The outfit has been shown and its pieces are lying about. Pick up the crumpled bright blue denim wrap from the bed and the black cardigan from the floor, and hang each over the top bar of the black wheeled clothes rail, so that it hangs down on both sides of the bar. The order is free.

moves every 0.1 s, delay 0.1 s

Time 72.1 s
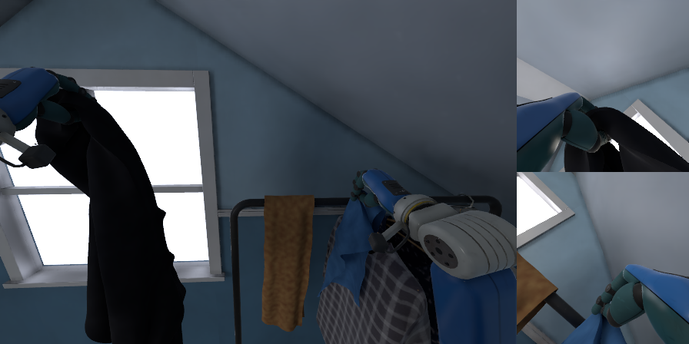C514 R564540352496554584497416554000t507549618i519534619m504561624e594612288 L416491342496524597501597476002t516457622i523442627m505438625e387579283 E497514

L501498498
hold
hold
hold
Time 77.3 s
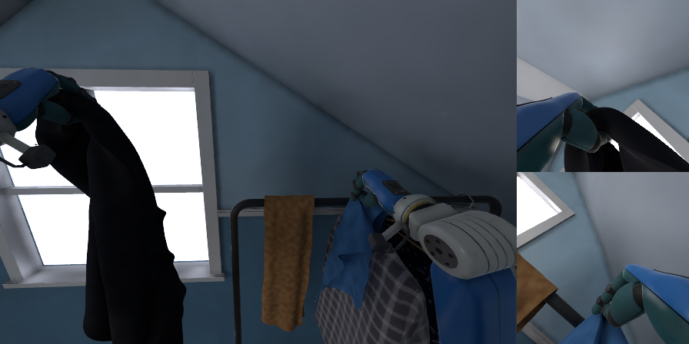C514 R564540352496554584497416554000t507549618i519534619m504561624e594612288 L416491342496524597501597476002t516457622i523442627m505438625e387580283 E497514

hold
R506491500
R511483502501500500500
R517475504502500500500
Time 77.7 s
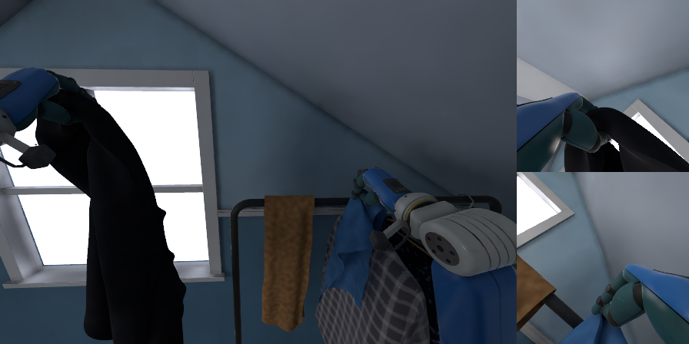C514 R565539353496554584497416554000t507549618i519534618m504561624e594611288 L416491342496524597501597476002t516457622i523442627m505438625e387580283 E497514

R520470506
R523466509502501500500
R523465513
R521468519499501500500
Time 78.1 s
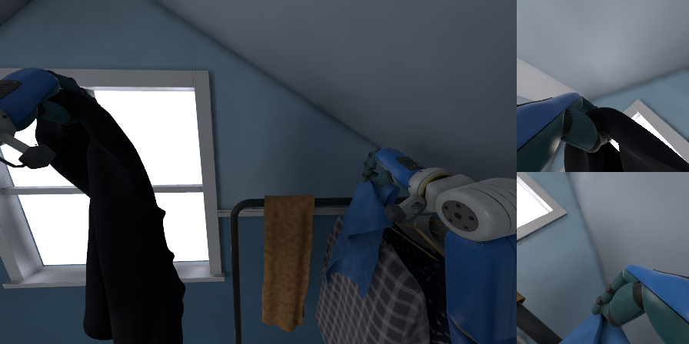C514 R574526357497552585498415552000t507549618i519534618m504561624e598600294 L416491342496524597501597476002t516457622i523442627m505438625e387580283 E497514

R517472526495500500500
R512479534491500500500
R508487540489500500500
R505497542486500499500
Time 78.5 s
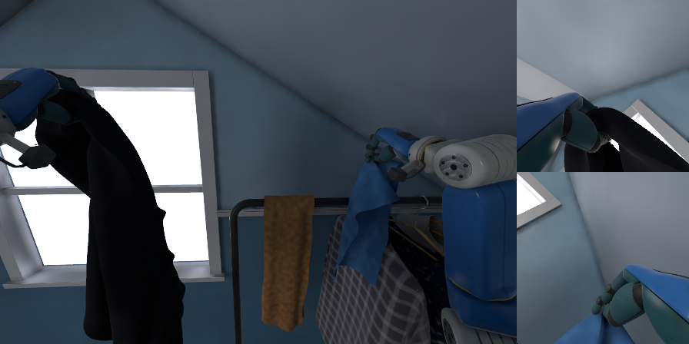C514 R579518371497561579498421561000t507549618i519534618m504561624e599586301 L416491342496524597501597476002t516457622i523442627m505438625e387580283 E497514

R502506542484500499500
R501515539483500499500
R500522537483501499500
R500527533482501499500
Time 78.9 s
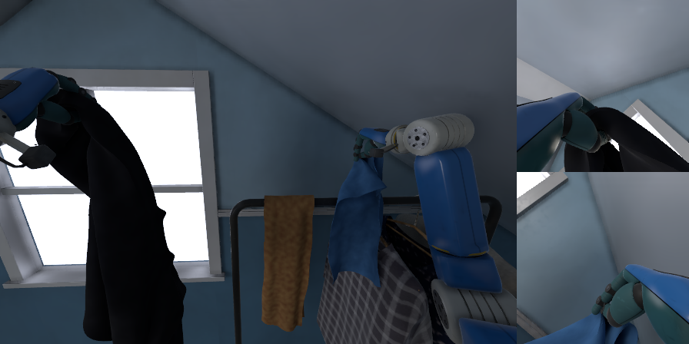C514 R580523385497576565497435576000t507549618i519534618m504561624e597577304 L416491342496524597501597476002t516457622i523442627m505438625e387580283 E497514

R499529530482500499500
R499531526483500499500
R499531521484500500500
R500531515486500500500
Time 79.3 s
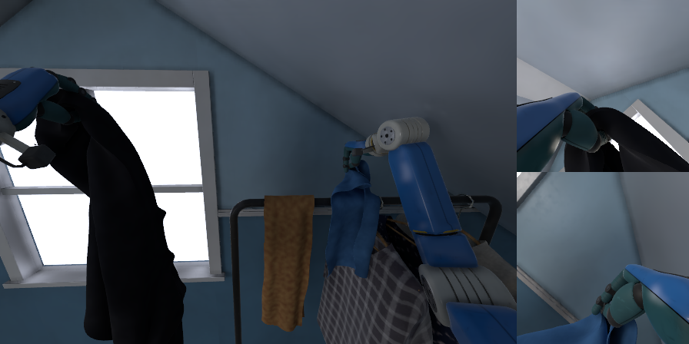C514 R579536396499590544497456590000t507549618i519534618m504561624e593571308 L416491342496524597501597476002t516457622i523442627m505438625e387580283 E497514

R500530511486500499500i499491494
R501530508487500499500
R501529507487500499500
R501528506489500500500
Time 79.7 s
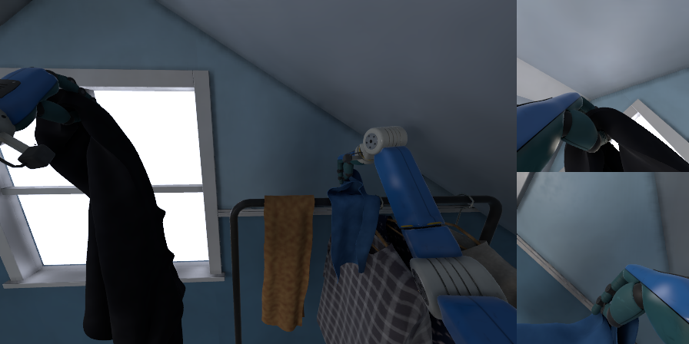C514 R579548401499597526496474597000t507549617i519534618m504561624e590568310 L416491342496524597501597476002t516457622i523442627m505438625e387580283 E497514

R500525505490500500500
R500519503492500500500
R501514502494500499500
R501507500
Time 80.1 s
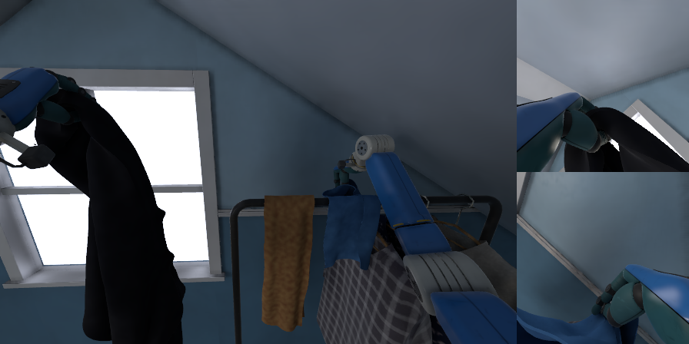C514 R579558403499599512496488599000t507549617i519534618m504561624e587567311 L416491342496524597501597476002t516457622i523442627m505438625e387580282 E497514

R501502498499500500500
hold
hold
hold
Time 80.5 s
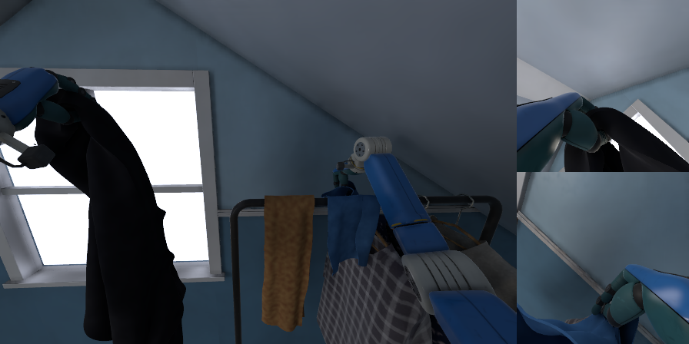C514 R579560403500599510496490599000t507549617i519534618m504561624e587567311 L416491342496524597501597476002t516457622i523442627m505438625e387580283 E497514

hold
hold
hold
R502498497
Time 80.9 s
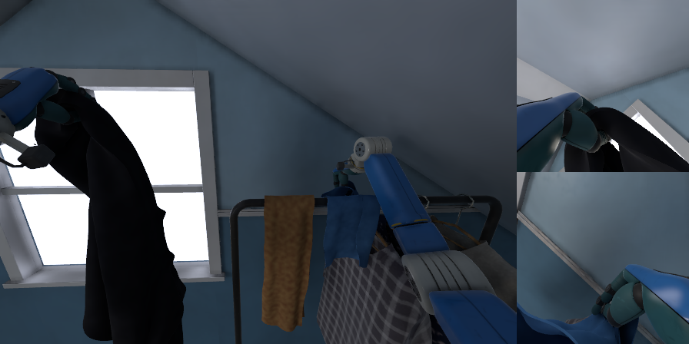C514 R579560403500599511496489599000t507549617i519534618m504561624e587567311 L416491342496524597501597476002t516457622i523442627m505438625e387580282 E497514

hold
hold
R501499498
hold
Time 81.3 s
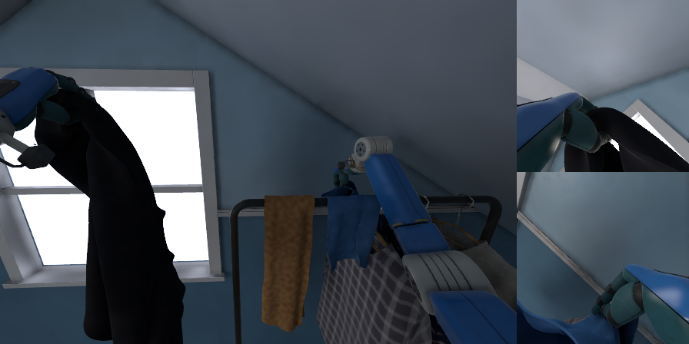C514 R579560403500599511496489599000t507549617i519534618m504561624e587567311 L416491342496524597501597476002t516457622i523442627m505438625e387580283 E497514

hold
hold
hold
hold
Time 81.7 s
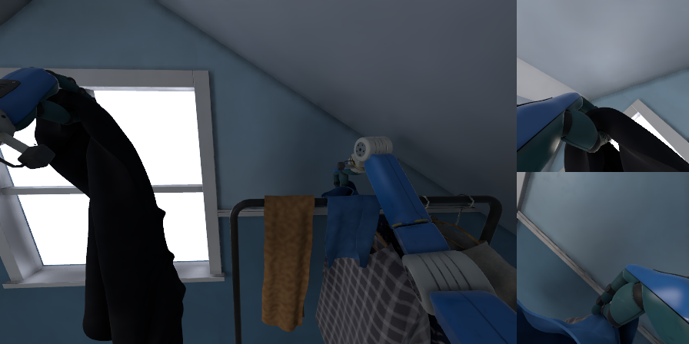C514 R579560403500599511496489599000t507549617i519534618m504561624e587567311 L416491342496524597501597476002t516457622i523442627m505438625e387580282 E497514

hold
hold
hold
Rt511515493i499493496m501492497
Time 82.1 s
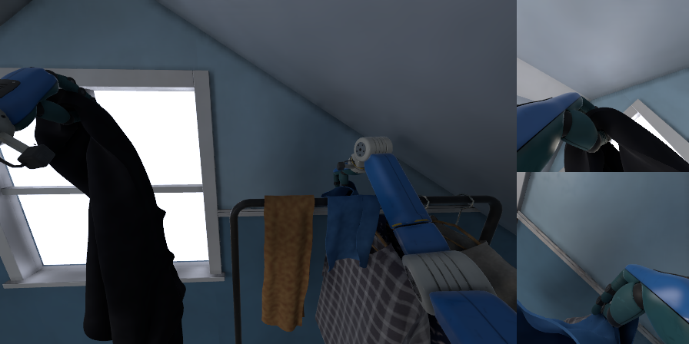C514 R579560403500599511496489599000t507549617i519534618m504561624e587567311 L416491342496524597501597476002t516457622i523442627m505438625e387580283 E497514

Rt509500501i501509504m500500499
Rt507478506i503533509m500511501
Rt503468506i503543507m500515500
Rt504464506i502540505m500515501
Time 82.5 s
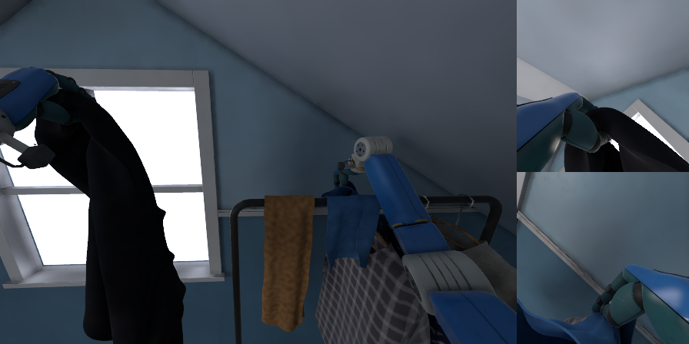C514 R579560403500599511496489599000t507545619i520543623m504567625e587567311 L416491342496524597501597476002t516457622i523442627m505438625e387580282 E497514

Rt508473503i500526498m500508500
Rt505491501i499509498
Rt503500500i499502499
Rt500503500i500499500
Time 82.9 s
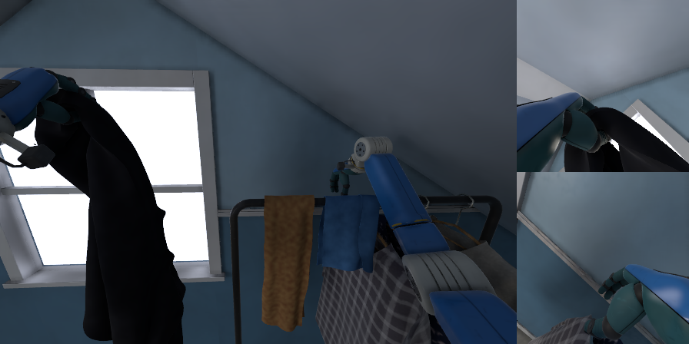C514 R579560403500599511496489599050t515514624i521579625m504578625e587567311 L416491342496524597501597476002t516457622i523442627m505438625e387580282 E497514

Rm500499500
Ri500499500
hold
hold
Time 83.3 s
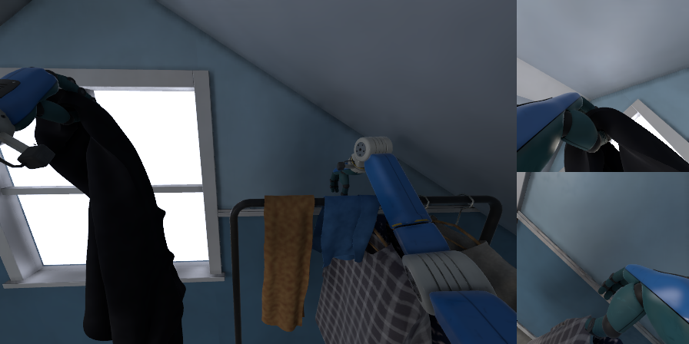C514 R579560403500599511496489599047t515515624i521578625m504578625e587567311 L416491342496524597501597476002t516457622i523442627m505438625e387580282 E497514

hold
hold
hold
hold
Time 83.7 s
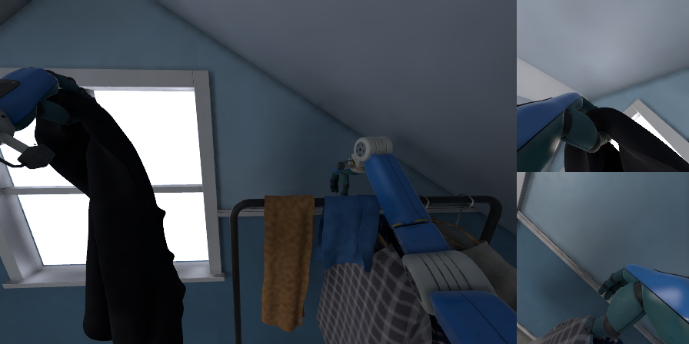C514 R579560403500599511496489599047t515515624i521578625m504577625e587567311 L416491342496524597501597476002t516457622i523442627m505438625e387580282 E497514

R501488495503500500500t500498500i500503500m500503500 L501497502
R501476491506500500500t500493500i500508500m500508500 L502495508501501500500
R501463488510500501500t500493500i500507500 L502494513
R502457486513500501500 L502493514502501500500
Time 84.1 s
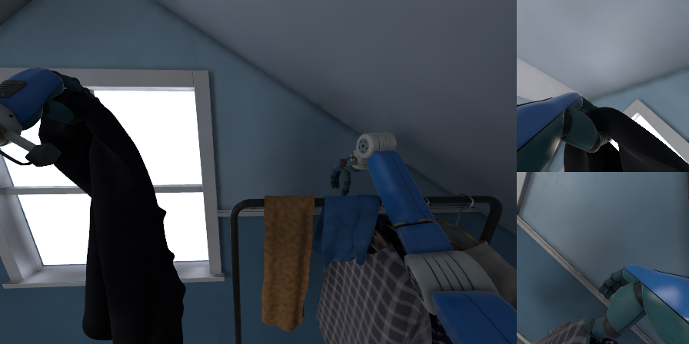C515 R579552401500598518496482598058t515511624i521584625m504584625e588567310 L417490345497523597501597477002t516457622i523442627m505438625e388579284 E497514

R503452482516500501500 L502492517503501500500
R504452478517500501500 L502491520503502500500
R506457472517500501500 L502491523503502500500
R509464466518500501500 L502491525503502500500
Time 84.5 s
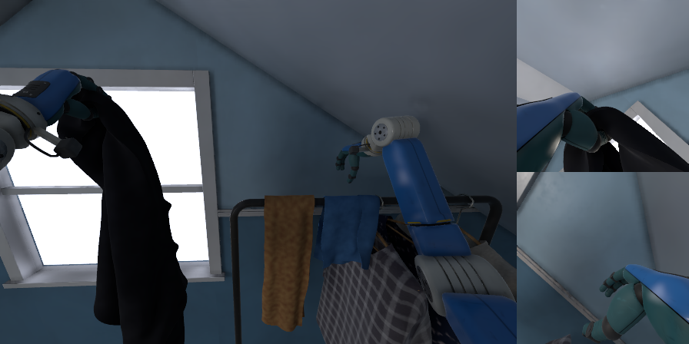C514 R580534394499592539497461592062t515509624i521585625m504585625e593567308 L417488354499521598500598479002t516457622i523442627m505438625e390579287 E497514

R512476458518500501500 L502491526503502500500
R515485451519500501500 L503491527503502500500
R518492446519500501500e517541480 L503490528503502500500
R520497444518500501500e516542477 L504490528503502499500
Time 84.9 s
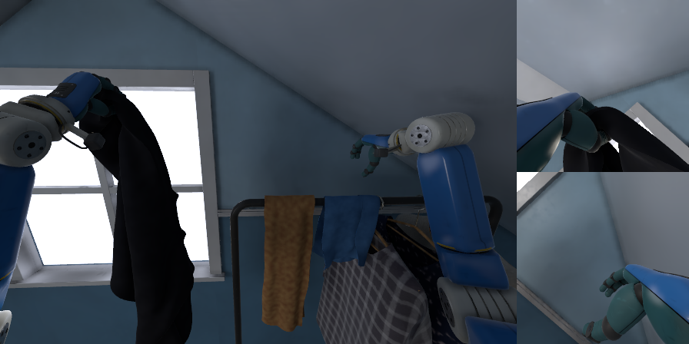C515 R585527378498578562497438578062t515509624i521585625m504585625e601580301 L417485366502518598499598482002t516457622i523442627m505438625e394577291 E497514

R522502448516500501500e514541475 L504490527503502499500
R525506455515500501500e511540474 L504491528503502500500
R528512467512500501500 L505492527503502500500
R532518477509500501500 L506493527503502500500
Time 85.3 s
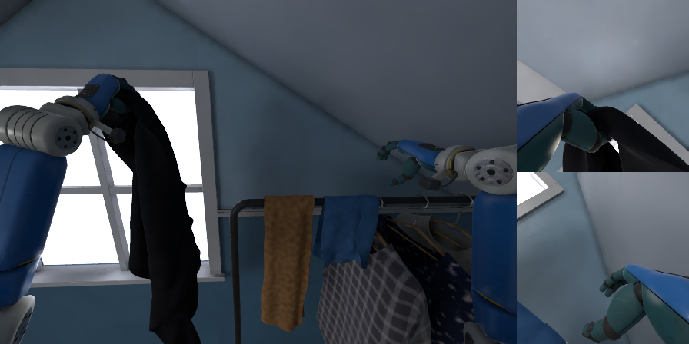C514 R594528361497563577498423563062t515509624i521585625m504585625e605596291 L419482378505515599499599485002t516457622i523442627m505438625e399574295 E497514

R535524486507500500500 L509494526503503499500
R537527492505500500500 L511494525503503499500
R535527497504500500500 L514495524502502500500
R531524500503500500500 L516495523502502500500
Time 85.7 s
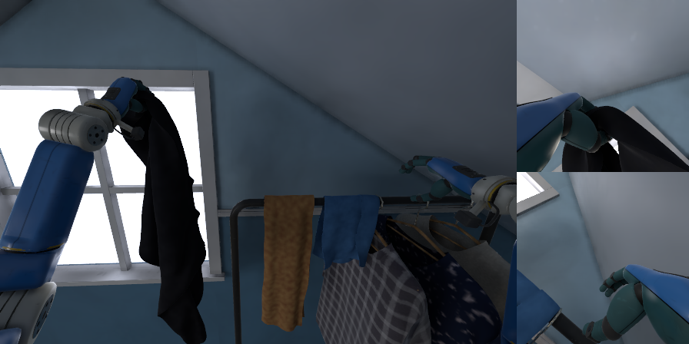C514 R606537358497557582498418557062t515509624i521585625m504585625e605606283 L422481388508512599499599488002t516457622i523442627m505438625e403571298 E497514

R524521504503500500500 L517496522502503500500
R517518508 L517498522502503499500
R508515514 L517498520502502499500
R503512517e490505504 L517498520502502499500
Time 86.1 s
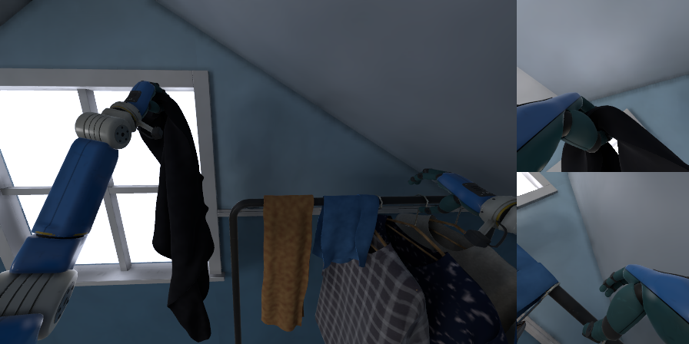C514 R615546362497555584498416555062t515509624i521585625m504585625e603614277 L430481399512510599499599490002t516457622i523442627m505438625e410567303 E497514

R500511518 L516498518502502500500
R498510518 L514498516502502500500
R498508517501500500500 L512498513502502500500
R498507515 L511497510
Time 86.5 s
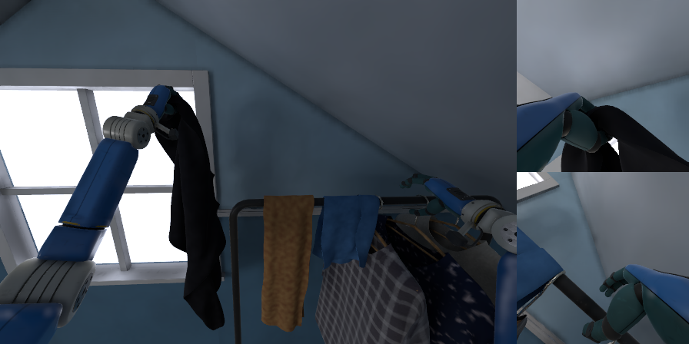C515 R615551369497555584498416555062t515509624i521585625m504585625e600615279 L437481407514508599498600492002t516457622i523442627m505438625e415564306 E497514

R499505511 L508496507501502499500
R499504508 L506497505
R499501504 L503497501
L501498498501500500500
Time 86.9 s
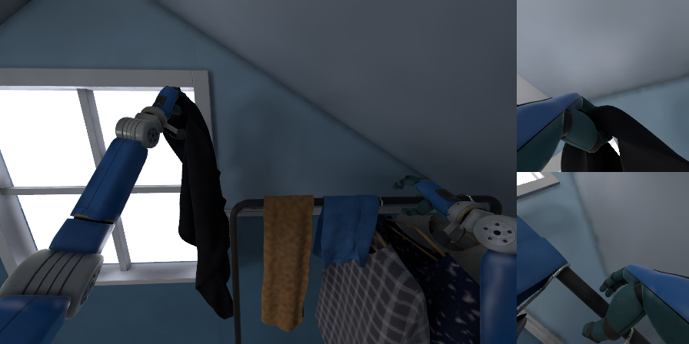C515 R615554374497554584498416554062t515509624i521585625m504585625e598616280 L439481410516508598499600492002t516457622i523442627m505438625e417562307 E497514

hold
hold
hold
hold
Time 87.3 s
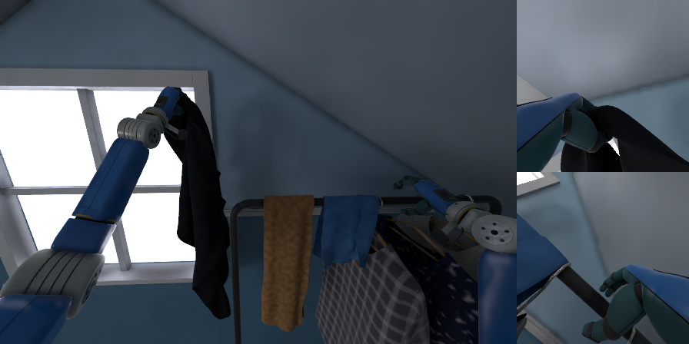C515 R615554374497554584498416554062t515509624i521585625m504585625e598616280 L440481410516507598498600493002t516457622i523442627m505438625e418562307 E497514

hold
R498498497 L499497496
L498496495
hold
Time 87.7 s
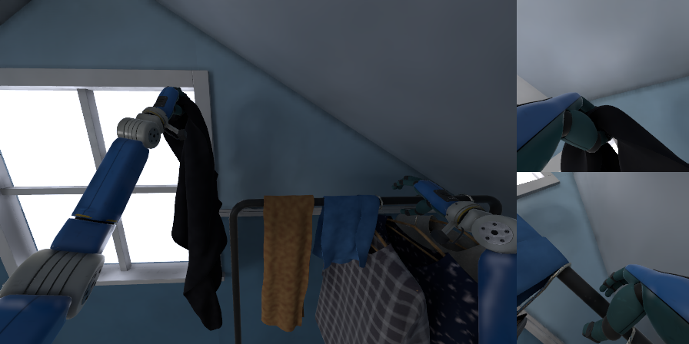C515 R615554374497554584498416554062t515509624i521585625m504585625e598616280 L440481410516508598498600493002t516457622i523442627m505438625e418562307 E497514

R499497497
hold
hold
hold
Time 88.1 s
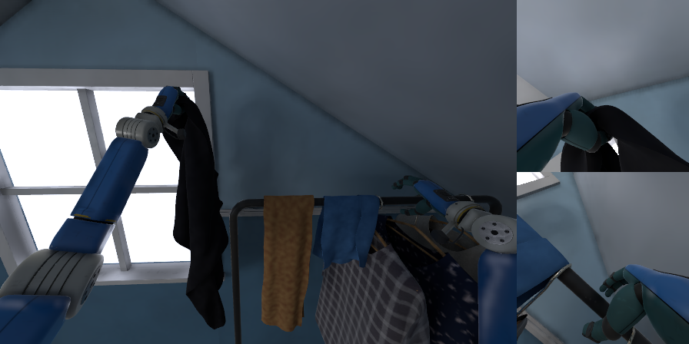C515 R615554374497554584498416554062t515509624i521585625m504585625e598616280 L439480410516507598498600493002t516457622i523442627m505438625e418562307 E497514

hold
hold
hold
hold
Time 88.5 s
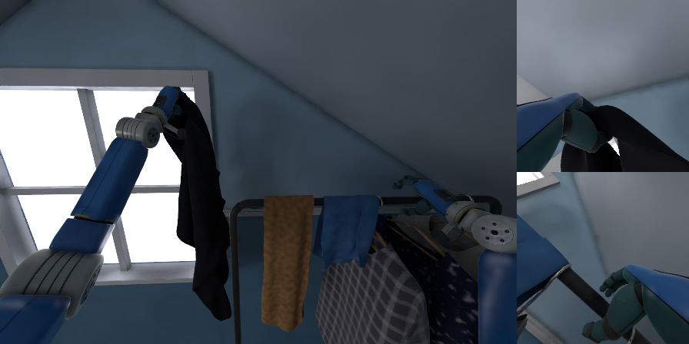C515 R615554374497554584498416554062t515509624i521585625m504585625e598616280 L439480410516508598498600493002t516457622i523442627m505438625e417562307 E497514

hold
hold
hold
hold
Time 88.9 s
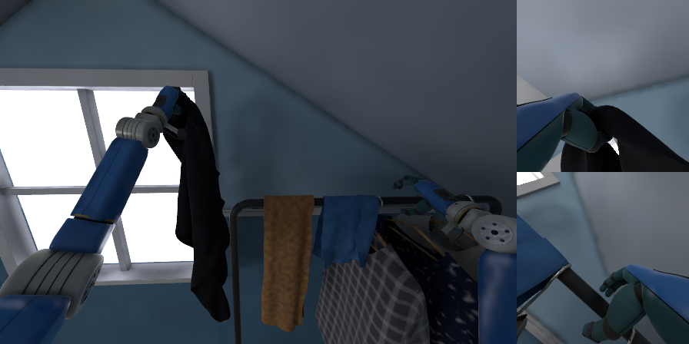C515 R615554374497554584498416554062t515509624i521585625m504585625e598616280 L439480410516507598498600493002t516457622i523442627m505438625e418562307 E497514

hold
hold
hold
hold
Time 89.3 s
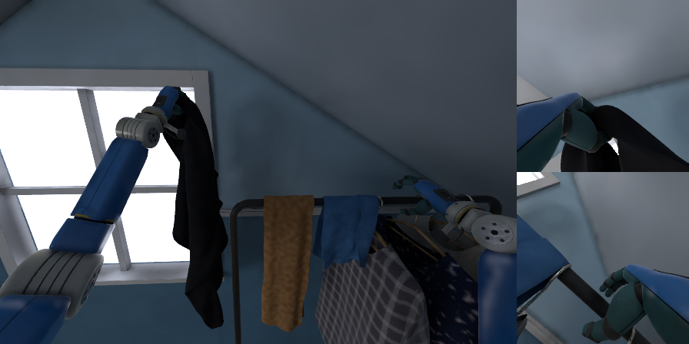C515 R615554374497554584498416554062t515509624i521585625m504585625e598616280 L439480410516508598498600493002t516457622i523442627m505438625e418562307 E497514

hold
hold
hold
hold
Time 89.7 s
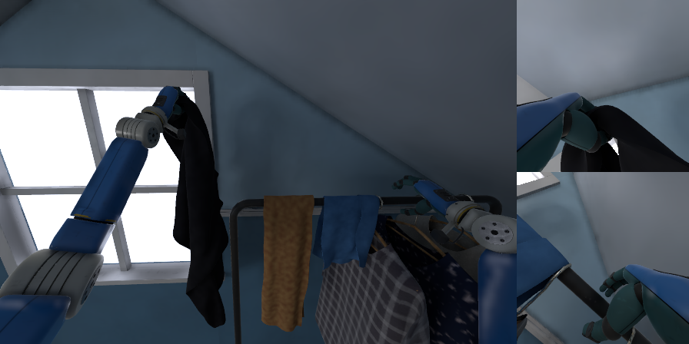C515 R615554374497554584498416554062t515509624i521585625m504585625e598616280 L439480410516508598498600493002t516457622i523442627m505438625e418562307 E497514

hold
hold
hold
hold
